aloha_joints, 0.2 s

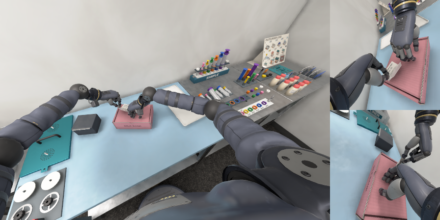R joints 59 22 -71 82 64 -55 -6, 575 6 952, 1 0 -100, 51 86 0, 25, tips 15 27 124, 21 67 125, 4 67 125, -12 67 122, -28 69 109. L joints 72 28 -80 60 108 -49 -49, 666 93 996, 5 -13 -99, -40 90 -15, 0, tips 14 -40 124, 18 -49 125, 7 -45 63, -10 -43 56, -22 -42 51. Torso joints 799. Base. Head -19 50. Camera 118 -26 1507, 61 -21 -76, -33 -94 0
[1.259, 0.489, -1.391, 1.045, 1.892, -0.856, -0.849, 0.00, 0.014, -0.040, 0.124, 0.018, -0.049, 0.125, 0.007, -0.045, 0.063, -0.010, -0.043, 0.056, -0.022, -0.042, 0.051, 1.032, 0.389, -1.237, 1.433, 1.121, -0.958, -0.102, 0.26, 0.015, 0.027, 0.124, 0.021, 0.067, 0.125, 0.004, 0.067, 0.125, -0.012, 0.067, 0.122, -0.028, 0.069, 0.109, 0.799, 0.000, 0.000, 0.000, -0.335, 0.866]

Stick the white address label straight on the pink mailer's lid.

[1.305, 0.516, -1.487, 1.137, 1.758, -0.736, -0.543, 0.01, 0.028, -0.070, 0.108, 0.022, -0.027, 0.114, 0.007, -0.045, 0.063, -0.011, -0.043, 0.056, -0.021, -0.042, 0.050, 1.017, 0.375, -1.253, 1.392, 1.127, -0.956, -0.123, 0.37, 0.016, 0.025, 0.124, 0.022, 0.075, 0.127, 0.003, 0.075, 0.128, -0.012, 0.067, 0.122, -0.028, 0.069, 0.109, 0.799, 0.000, 0.000, 0.000, -0.333, 0.866]
